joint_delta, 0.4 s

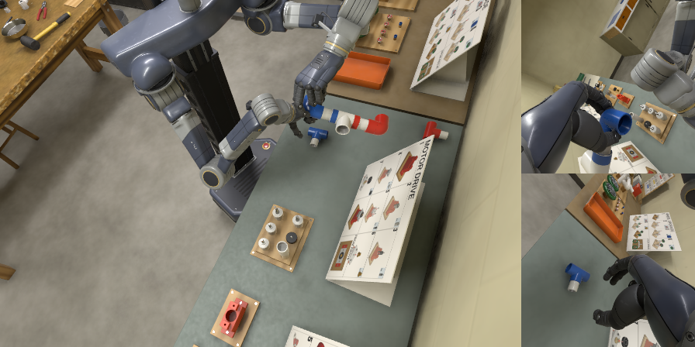R joints 5 48 -40 104 60 -97 -42, 399 63 167, 24 9 -97, -22 97 3, 52, tips 15 13 125, 24 80 125, 6 81 126, -10 40 66, -22 39 60. L joints 22 97 -49 70 112 -85 -46, 501 -9 409, 20 -29 -94, 17 95 -26, 25, tips 16 -23 125, 22 -64 125, 5 -63 125, -10 -43 56, -22 -42 51. Torso joints 558. Base. Camera 886 -389 1072, -45 22 -87, 68 72 -16

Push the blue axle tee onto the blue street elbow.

R385481466353500554533500t500500500l501500500 L500501500501499500500485t501467488i498521492m500513494r500501500l500500500 B500500500
